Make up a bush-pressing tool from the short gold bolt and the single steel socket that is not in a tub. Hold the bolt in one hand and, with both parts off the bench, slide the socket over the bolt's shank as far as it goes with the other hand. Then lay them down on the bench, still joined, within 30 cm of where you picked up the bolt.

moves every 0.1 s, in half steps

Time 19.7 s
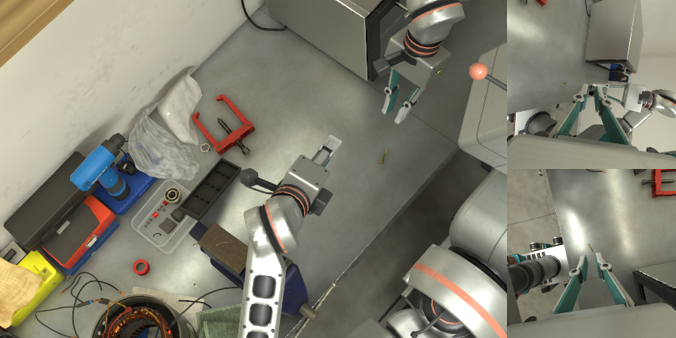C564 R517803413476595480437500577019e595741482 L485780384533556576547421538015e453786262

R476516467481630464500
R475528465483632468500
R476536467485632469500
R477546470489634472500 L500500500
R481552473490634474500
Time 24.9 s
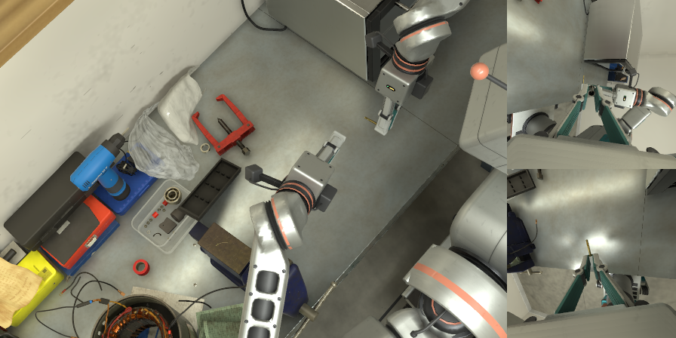C564 R512808410474594479549532581007e590743480 L487780387533556576547420538015e452786264

R512428534520378555500 L544500545
R511428532523380557500 L548500550499502498500
R508432529527384560500 L549500551
R503436524529390562500 L548500550
R500446515529406555500 L544500545e478484563
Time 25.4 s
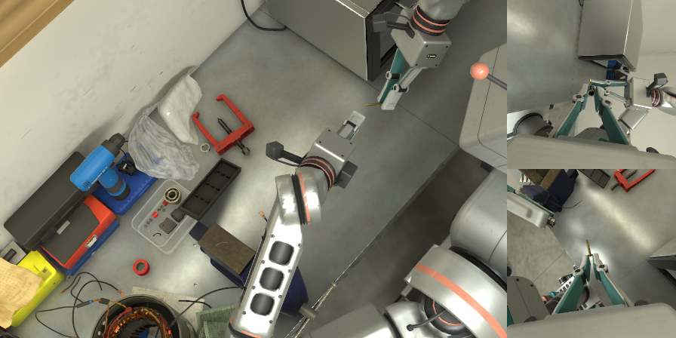C564 R514796416460586467471522593007e604749491 L496780396534556575547420538015e445784278

R496454506526424548500 L540500540
R493468499517450532500 L530500531
R492480497510472520500 L521500520
R495488498 L511500511
hold
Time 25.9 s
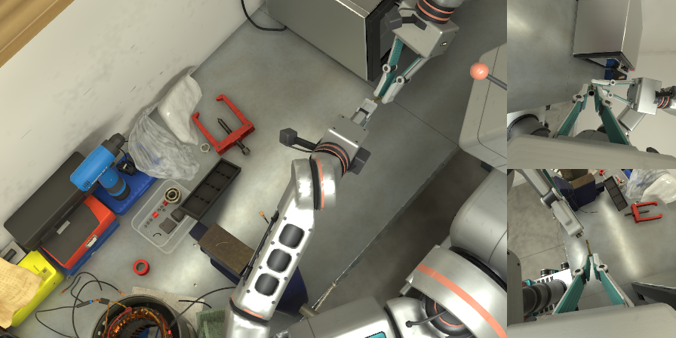C564 R513789416454580462437500578007e607753494 L502780402534556575547420538015e443782286

hold
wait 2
L500502506502500499500
L501506513503500497500
L502506514
L501506513
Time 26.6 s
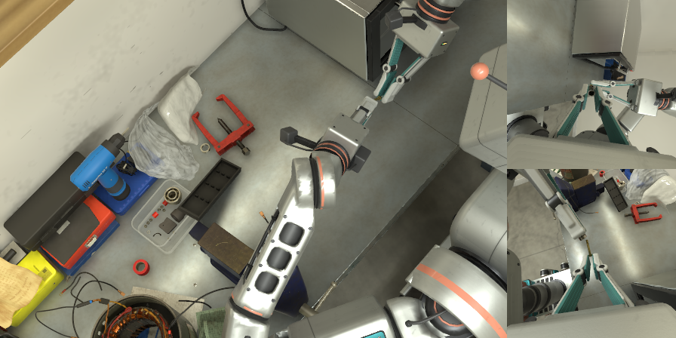C564 R513789416453580462437500578007e607752494 L502781403535555576546419537015e442783287

L499504509
L500504506
L499502507
L499502507499502498500
L497502508493512494500
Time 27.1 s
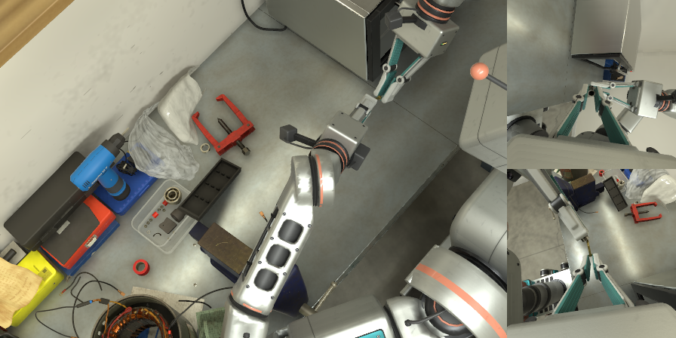C564 R513789417453580462437500578007e607752494 L502781404535554576545419537015e442783289

R499500498 L497502508487522490500
L495502509483530485500
L496504510481534484500
L498504512481536484500
L500504511481536484500
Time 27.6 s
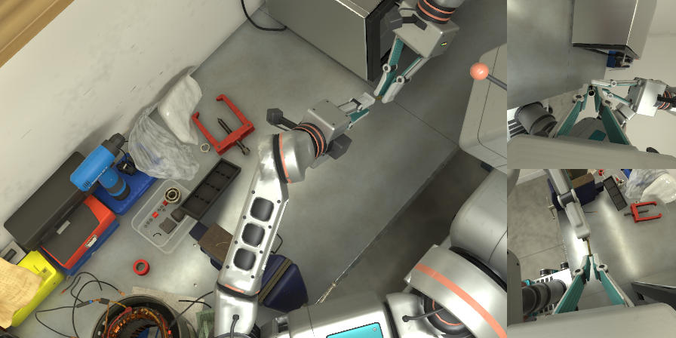C564 R513789417454580462437500578007e607752494 L501782406551558563545419537015e440785297

L504504509487526488500
hold
L506504504499506496500
hold
hold
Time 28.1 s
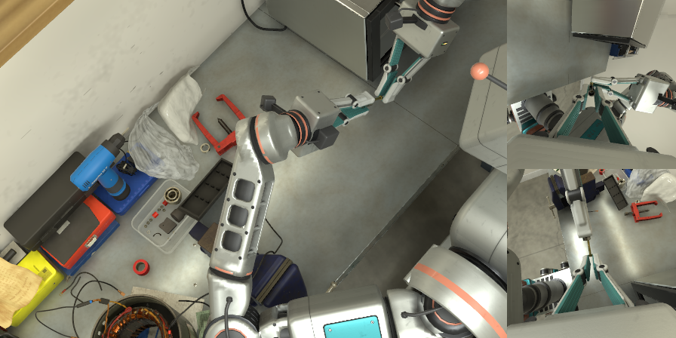C564 R513789417454580462437500578007e607752494 L501782406563558551545419537015e440786303

hold
L499498498
L495494493500498500500
L496492489506488504500
L499494487513478510500
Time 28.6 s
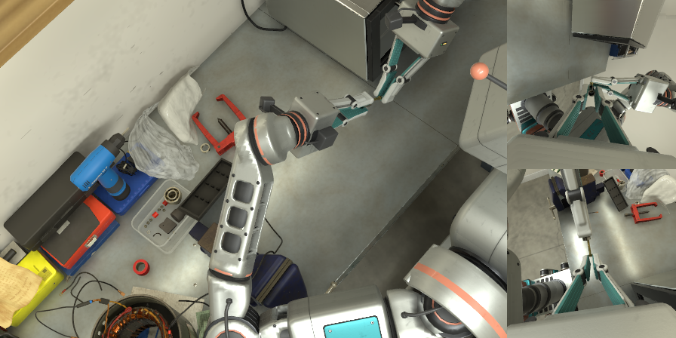C564 R513789416454580462437500578007e607752494 L500781406563558552545419537015e440786301

L503494486517470515500
L507496484520466518500
L508498488520464518500
L509500490519466516500
L508498493515476509500e511486459
